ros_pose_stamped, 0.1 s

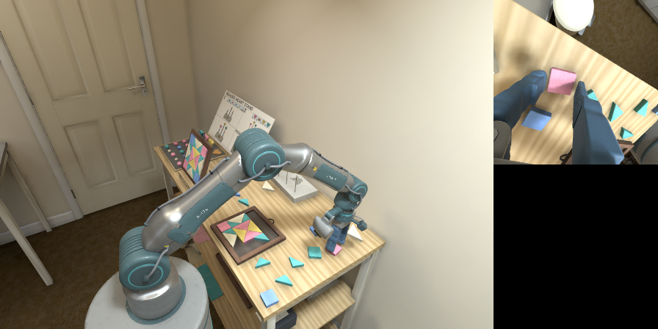R 519 -358 36, -19 4 -98, -96 22 19, 49. Base. Camera -205 -511 840, 68 49 -55, 58 -82 -1
pose: {position: {x: 0.5193, y: -0.3583, z: 0.0356}, orientation: {x: 0.619, y: -0.780, z: -0.074, w: 0.061}}
gripper: {position: 0.0492}
base: {forward: 0.0000, left: 0.0000, turn_left: 0.000}

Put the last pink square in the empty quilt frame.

pose: {position: {x: 0.5188, y: -0.3579, z: 0.0230}, orientation: {x: 0.618, y: -0.780, z: -0.074, w: 0.061}}
